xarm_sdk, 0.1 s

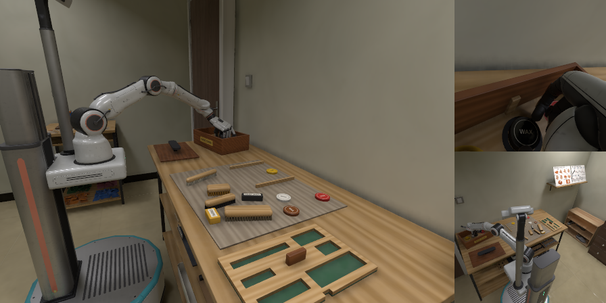R 844 274 29, 15 13 -98, 71 -70 1, 28, tips 23 32 154, 24 99 155, 9 64 89, -14 61 80, -31 59 73. Base. Camera 197 -1178 440, 40 87 -29, 91 -41 1
arm.set_servo_cartesian([844.1, 273.9, 29.4, 179.2, -11.4, 45.8])
arm.set_gripper_position(174)
arm.move_thumb(23.3, 32.0, 154.4)
arm.move_index(23.7, 98.7, 155.3)
arm.move_middle(8.8, 63.8, 88.9)
arm.move_ring(-14.2, 61.2, 79.7)
arm.move_little(-31.4, 59.3, 72.6)
base.move(0.0, 0.0, 0.0)

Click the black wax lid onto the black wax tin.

arm.set_servo_cartesian([841.7, 273.3, 6.5, 179.5, -10.7, 45.7])
arm.set_gripper_position(85)
arm.move_thumb(25.1, 52.1, 149.2)
arm.move_index(26.4, 80.3, 148.6)
arm.move_middle(8.8, 63.8, 88.8)
arm.move_ring(-14.4, 61.6, 79.1)
arm.move_little(-30.7, 59.0, 73.2)
base.move(0.1, -0.1, 0.0)
